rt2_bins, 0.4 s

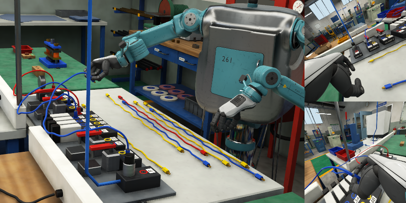R 466 -447 214, 75 -4 -66, -6 -100 0, 2, tips 16 34 106, 19 57 107, 6 45 63. L 477 127 151, -7 -24 -97, -95 31 0, 15, tips 17 -25 107, 17 -68 107, 7 -43 74. Base. Camera 1739 699 633, -80 -53 -28, -57 82 6

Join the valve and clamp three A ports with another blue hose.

0 135 127 115 122 108 76 255 128 128 128 128 128 128 128 128 128 128 128 128 128 128 128 213 128 128 128 128 128 128 128 128 128 128 128 128
